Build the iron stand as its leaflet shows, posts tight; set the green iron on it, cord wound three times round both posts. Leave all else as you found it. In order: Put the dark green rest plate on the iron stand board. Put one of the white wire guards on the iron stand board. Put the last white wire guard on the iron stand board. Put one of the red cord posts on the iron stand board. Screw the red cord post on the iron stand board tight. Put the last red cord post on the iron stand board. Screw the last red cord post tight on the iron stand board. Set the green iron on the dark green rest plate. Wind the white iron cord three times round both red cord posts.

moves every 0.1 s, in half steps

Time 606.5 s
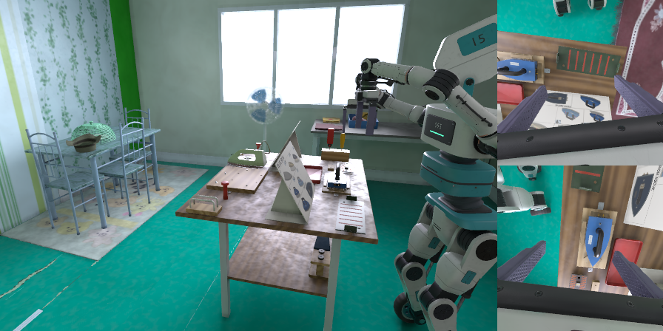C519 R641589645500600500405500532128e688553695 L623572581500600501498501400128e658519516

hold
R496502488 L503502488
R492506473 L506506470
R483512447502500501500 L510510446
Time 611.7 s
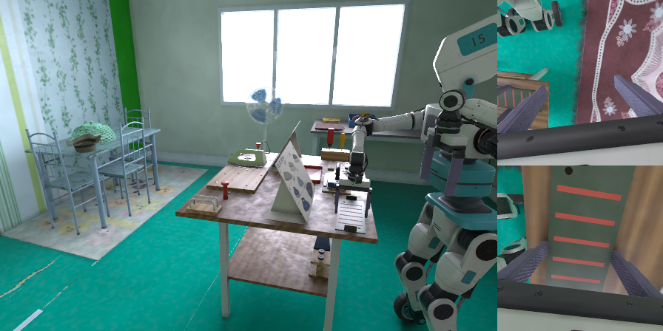C519 R616668572500600501405500532120e645580638 L646594478500600501498501400128e700552432

R499438497
R500412500
R498396499
R500390500
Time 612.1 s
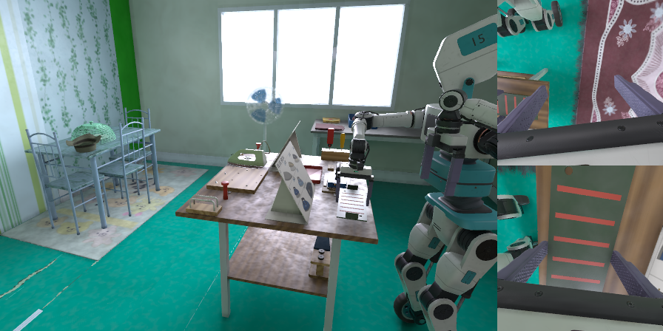C519 R616651572500600500405500532120e644571640 L646594478500600501498501400128e700552432

R501390498
R500390500e504440506
R500392500e506442502
R499392502e507444499
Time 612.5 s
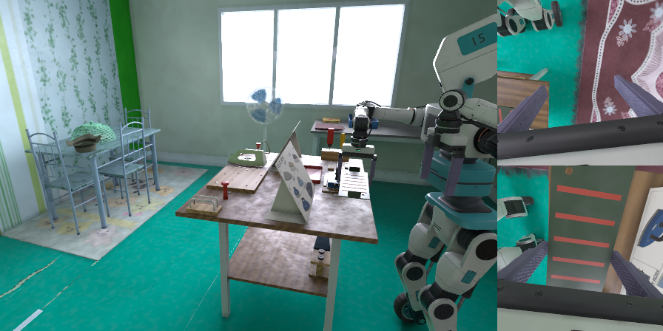C519 R616627572500600500405500532120e645558641 L646594478499600501498501400128e700552432

R498398514
R496404531
R495422554
R492440575
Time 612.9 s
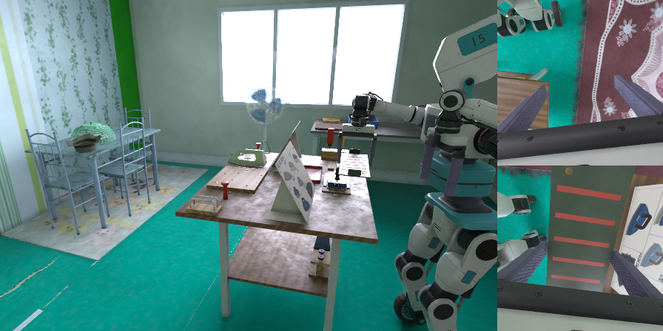C519 R615607578500600500405500532120e648549646 L646594478500600501498501400128e700552432

R490456591 L500500500
R489466599
R491468600
R491468600500500500500
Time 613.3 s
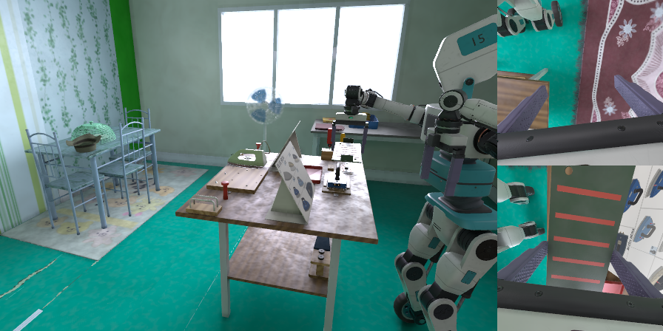C519 R613599600500600500405500532120e654547661 L646594478499600501498501400128e700552432

R490468602
R489468604e538490553
R490468602e543476546
R491468600e541480541
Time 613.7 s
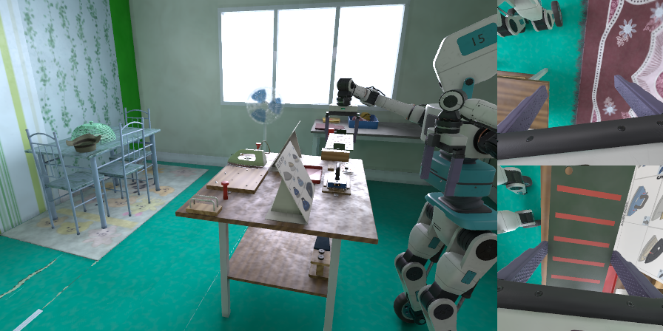C519 R611593622500600500405500532120e663545673 L646594478500600501498501400128e700552432

R490468596e534488534
R492474586e532484527
R494480560e523486516
R496484535e512492507
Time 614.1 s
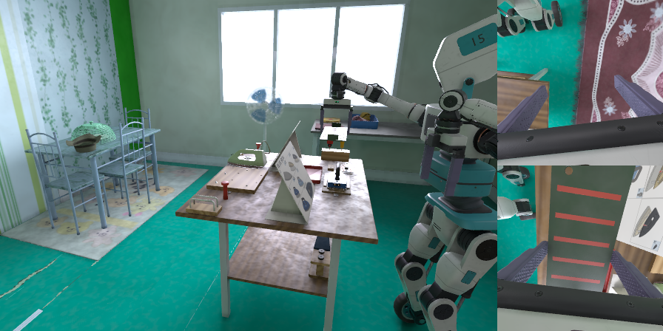C519 R609588641500600499405500532120e670543679 L646594478500600501498501400128e700552432

R497490516e504496502
Re502498501
hold
hold
hold
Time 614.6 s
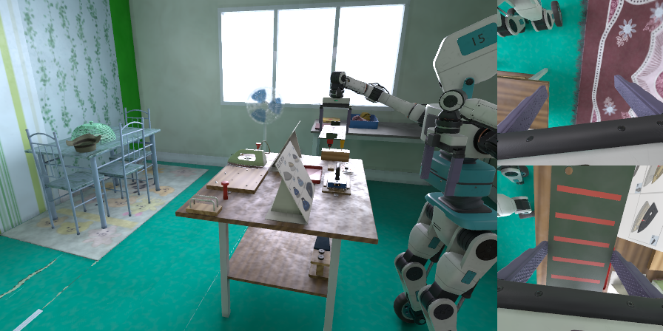C519 R609587643500600500405500532120e670542680 L646594478499600501498501400128e700552432

B500500504
B500500511
B500500519
B500500527
